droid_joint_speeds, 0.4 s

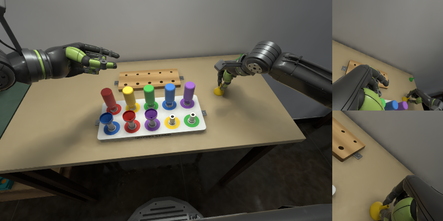R joints 66 60 -67 107 53 -67 45, 531 -272 41, 1 0 -100, 100 6 1, 0, tips 15 35 124, 16 56 125, 6 43 74, -10 40 66, -21 39 59. L joints 50 59 -36 125 80 -48 97, 453 91 240, -2 -96 -26, -96 -5 28, 36, tips 15 -12 124, 15 -82 125, 6 -44 74, -10 -40 66, -21 -39 59. Torso joints 344. Base. Camera 96 -8 484, 60 -6 -80, -10 -99 0

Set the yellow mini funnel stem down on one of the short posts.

[0.20, 0.05, 0.03, 0.00, 0.27, -0.08, -0.04, 1.00, 0.001, 0.016, -0.002, 0.002, -0.016, -0.003, 0.000, 0.000, -0.012, 0.000, 0.000, -0.011, 0.002, 0.000, -0.007, -0.17, -0.03, 0.04, 0.03, -0.07, 0.22, 0.15, 0.59, 0.000, 0.005, 0.000, 0.000, -0.005, 0.000, 0.000, 0.000, 0.000, 0.000, 0.000, 0.000, 0.000, 0.000, 0.000, 0.002, 0.000, 0.000, 0.000]
